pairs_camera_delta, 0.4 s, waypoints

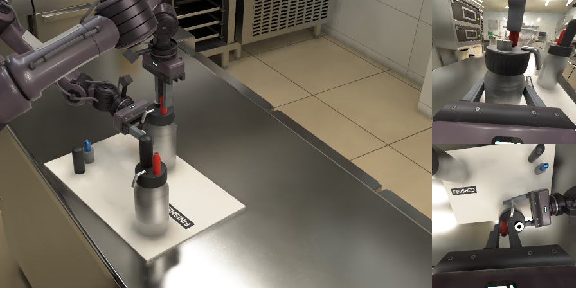R -128 -108 1576, -3 82 57, -64 -45 62, 17. L -142 -26 1655, 76 49 -42, -63 42 -65, 77. Base. Camera 1890, 4 -83 -56

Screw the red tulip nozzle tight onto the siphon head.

R: position x=+0 y=+0 z=+0 rotation rx=-0.6 ry=+13.5 rz=+9.2 grip=+12 | L: position x=+1 y=+0 z=+1 rotation rx=+0.0 ry=-0.3 rz=+0.0 grip=-9 | base forward=+0 left=+0 turn_left=+0.0
